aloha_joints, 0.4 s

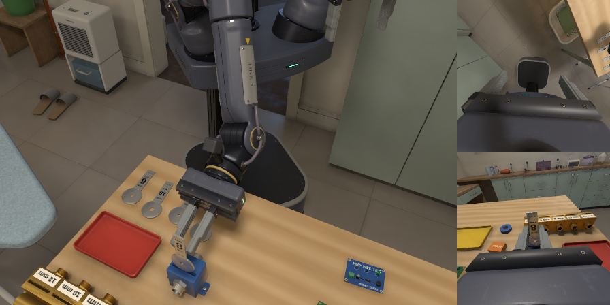R joints -9 60 -28 86 -122 49 -27, 671 -412 125, 64 -72 -25, -75 -66 1, 19. L joints -35 29 -2 80 -16 82 37, 445 28 310, 0 0 -100, 0 -100 0, 110. Torso joints 515. Camera 1013 -470 677, -66 26 -71, 37 93 0
[-0.616, 0.508, -0.043, 1.400, -0.275, 1.434, 0.641, 1.00, -0.160, 1.056, -0.495, 1.503, -2.137, 0.864, -0.472, 0.17, 0.515]

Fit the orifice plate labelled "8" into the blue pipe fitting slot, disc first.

[-0.616, 0.508, -0.043, 1.401, -0.275, 1.434, 0.642, 1.00, -0.152, 1.075, -0.493, 1.496, -2.144, 0.869, -0.455, 0.00, 0.515]
